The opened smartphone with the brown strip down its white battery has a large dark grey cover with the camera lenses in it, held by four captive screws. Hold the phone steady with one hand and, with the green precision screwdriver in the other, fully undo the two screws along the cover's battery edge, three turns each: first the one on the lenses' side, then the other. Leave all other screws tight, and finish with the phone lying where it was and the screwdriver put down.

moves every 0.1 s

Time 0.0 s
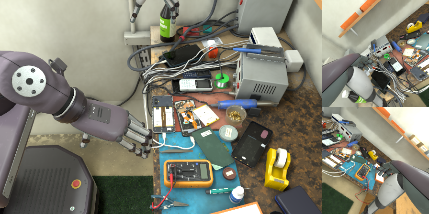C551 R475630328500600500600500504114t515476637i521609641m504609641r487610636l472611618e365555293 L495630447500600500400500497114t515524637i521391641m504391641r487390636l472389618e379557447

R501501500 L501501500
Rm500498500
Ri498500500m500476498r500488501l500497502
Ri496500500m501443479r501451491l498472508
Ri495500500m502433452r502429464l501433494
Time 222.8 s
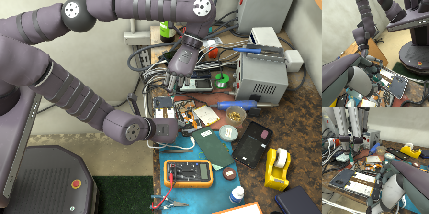C551 R504689379499587550600499504036t515506629i515578630m507535580r491532570l478532563e419575342 L512666403493600494547508588003t515467639i524451640m507447641r491471561l478467554e443614426

hold
Ri500500501 Le496499518
Le497501518
Le498503518
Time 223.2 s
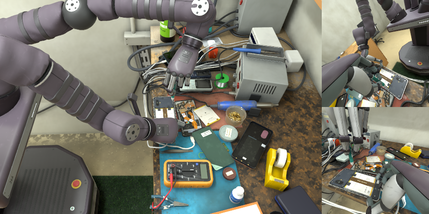C551 R504689379499587550600499504036t515506629i515578630m507535580r491532570l478532563e419575342 L512666403493600494547508588003t515467639i524451640m507447641r491471561l478467554e442614431

Le498504516
Le498506515
Le499508515
Le498510515
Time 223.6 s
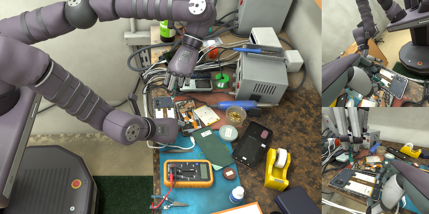C551 R504689379499587550600499504036t515506629i515578630m507535580r491532570l478532563e419575342 L512666403493600494547508588003t515467639i524451640m507447641r491471561l478467554e442617435

Le499510514
L503501500e500511509
L507501502498500502500e503511488
L506505503496500504500e508509470
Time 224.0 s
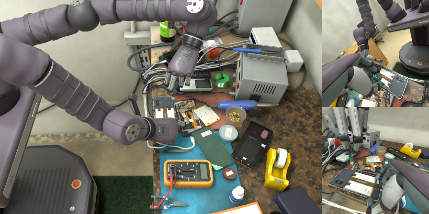C551 R504689379499587550600499504036t515506629i515578630m507535580r491532570l478532563e419575342 L513665403492600494547509588003t515467639i524451640m507447641r491471561l478467554e443621436

L504506501497500505500e505507471
Le501504486
Ri499501501 L502502500
hold
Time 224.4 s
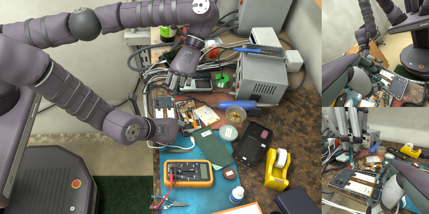C551 R504689379499587550600499504036t515506629i515578630m507535580r491532570l478532563e419575342 L513667404488599491546514588003t515467639i524451640m507447641r491471561l478467554e445623429

hold
L504502500
L505503501e500505499
L505504501e500506501
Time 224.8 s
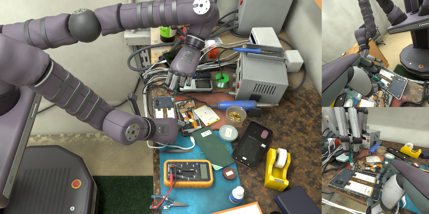C551 R504689379499587550600499504036t515506629i515579630m507535580r491532570l478532563e419574342 L513667404488599491547513587003t515467639i524451640m507447641r491471561l478467554e445624427

L504505501e500504502
L503504501
hold
hold
